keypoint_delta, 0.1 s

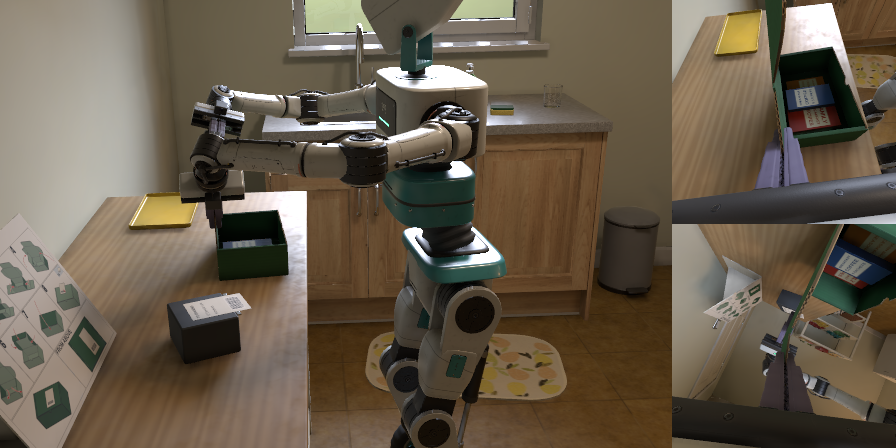R -302 458 1800, 8 25 -96, 94 29 15, 2. L -279 573 1581, -11 77 63, 99 1 16, 2. Base. Camera 727, -1 35 94, 100 2 0

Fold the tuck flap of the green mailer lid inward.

R521513504490483498476492496 L500500500496500499505500501 B500500500
